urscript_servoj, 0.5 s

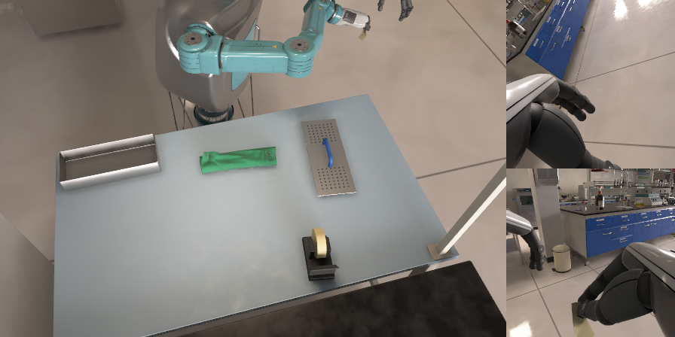R joints 102 -13 -93 88 26 -78 139, 520 241 981, 32 65 -69, 94 -28 17, 0, tips 12 41 125, 17 51 125, 6 45 63. L joints 130 66 -115 95 94 -53 12, 591 363 972, 0 0 -100, -96 28 0, 72, tips 15 -3 124, 22 -90 126, 4 -91 126. Torso joints 209. Base. Camera 630 -1100 1935, -22 53 -82, 93 37 -1
servoj([1.7790, -0.2256, -1.6200, 1.5426, 0.4591, -1.3691, 2.4195]) # right
rq_move(255) # right
set_thumb([0.012, 0.041, 0.125]) # right
set_index([0.017, 0.051, 0.125]) # right
set_middle([0.006, 0.045, 0.063]) # right
servoj([2.2771, 1.1480, -2.0131, 1.6513, 1.6360, -0.9303, 0.2133]) # left
rq_move(62) # left
set_thumb([0.015, -0.003, 0.124]) # left
set_index([0.022, -0.090, 0.126]) # left
set_middle([0.004, -0.091, 0.126]) # left
set_torso([0.209])
set_base([0.000, 0.000, 0.0000])

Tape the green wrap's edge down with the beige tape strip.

servoj([1.7807, -0.2192, -1.6194, 1.5561, 0.4571, -1.3755, 2.4233]) # right
set_thumb([0.016, 0.057, 0.119]) # right
set_index([0.020, 0.035, 0.118]) # right
servoj([2.2804, 1.1483, -2.0131, 1.6574, 1.6319, -0.9330, 0.2201]) # left
set_base([-0.009, -0.009, -0.0325])
